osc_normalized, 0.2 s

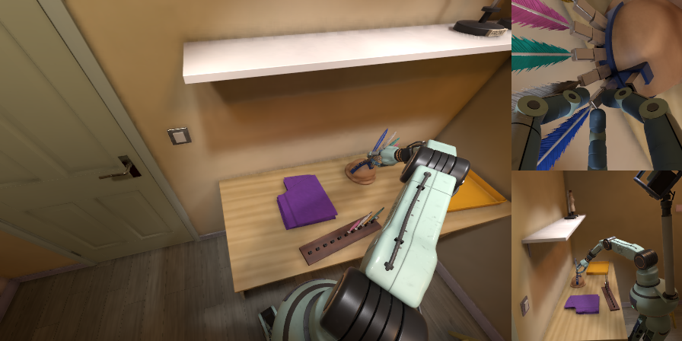R 437 -647 145, 68 -10 -73, -26 90 -36, 15, tips 0 -17 147, 11 7 147, -13 9 146. Base. Camera 42 179 834, 60 -26 -76, -40 -92 0

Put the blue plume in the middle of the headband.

[-0.005, 0.001, 0.043, 0.000, 0.000, 0.000, 0.79, 0.000, 0.006, -0.002, 0.014, 0.006, 0.001, 0.000, 0.000, 0.000, 0.000, 0.000, 0.000]
